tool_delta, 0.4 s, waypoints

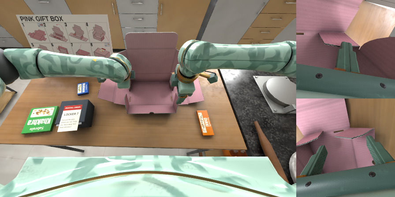R 127 424 272, -1 100 8, 3 8 -100, 78. L -101 454 373, -1 86 51, -2 -51 86, 0. Base. Head 0 60. Camera 1336, 0 87 50, 100 0 0

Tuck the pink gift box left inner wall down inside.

R505507526499500500500 L500496503501500500501 B500500500 E499500
